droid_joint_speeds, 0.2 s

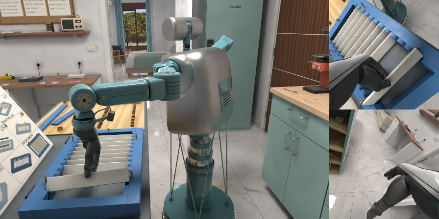R joints 28 112 -79 143 -10 -32 102, 261 -395 795, -8 0 -100, 100 0 -8, 96, tips 15 -12 123, 21 106 124, 4 106 125. L joints 96 130 -86 71 92 -88 -115, 6 775 947, -31 55 -78, -47 63 62, 3, tips 14 -37 124, 21 -55 125, 3 -55 126. Torso joints 245. Base. Camera -499 1140 1340, 52 -79 -33, -84 -54 -2

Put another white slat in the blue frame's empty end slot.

[0.00, 0.00, 0.00, 0.00, 0.00, 0.00, 0.00, 0.00, 0.000, 0.000, 0.000, 0.000, 0.000, 0.000, 0.000, 0.000, 0.000, 0.03, -0.05, -0.06, -0.12, -0.01, 0.04, -0.08, 1.00, 0.000, 0.000, 0.000, 0.000, 0.000, 0.000, 0.000, 0.000, 0.000, 0.000, 0.000, 0.000, 0.00]
